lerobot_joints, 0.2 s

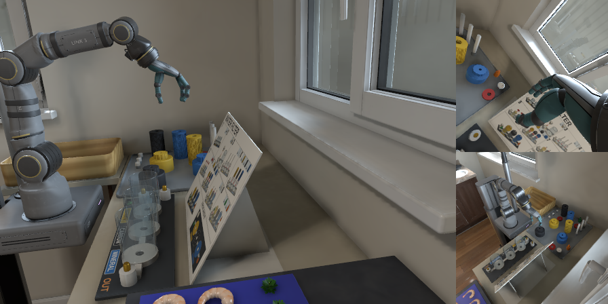R joints 7 -8 -1 90 12 63 -20, 457 -10 315, 0 0 -100, 98 18 0, 50, tips 13 9 105, 18 70 106, 3 74 105. Torso joints 442. Base. Camera 484 -1009 449, 12 95 -29, 99 -14 -5
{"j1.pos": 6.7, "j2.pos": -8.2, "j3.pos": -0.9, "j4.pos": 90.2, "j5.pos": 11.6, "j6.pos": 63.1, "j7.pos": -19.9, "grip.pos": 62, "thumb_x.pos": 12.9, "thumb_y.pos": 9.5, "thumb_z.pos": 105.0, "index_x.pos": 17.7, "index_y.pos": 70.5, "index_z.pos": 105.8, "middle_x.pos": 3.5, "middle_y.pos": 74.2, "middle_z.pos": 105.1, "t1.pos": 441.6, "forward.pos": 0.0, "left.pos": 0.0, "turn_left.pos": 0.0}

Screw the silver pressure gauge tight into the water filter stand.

{"j1.pos": 4.2, "j2.pos": -2.6, "j3.pos": 0.9, "j4.pos": 95.4, "j5.pos": 14.0, "j6.pos": 52.8, "j7.pos": -24.0, "grip.pos": 72, "thumb_x.pos": 12.8, "thumb_y.pos": 4.0, "thumb_z.pos": 104.0, "index_x.pos": 17.7, "index_y.pos": 74.5, "index_z.pos": 104.8, "middle_x.pos": 3.5, "middle_y.pos": 75.0, "middle_z.pos": 105.3, "t1.pos": 441.6, "forward.pos": 0.0, "left.pos": 0.0, "turn_left.pos": 0.0}
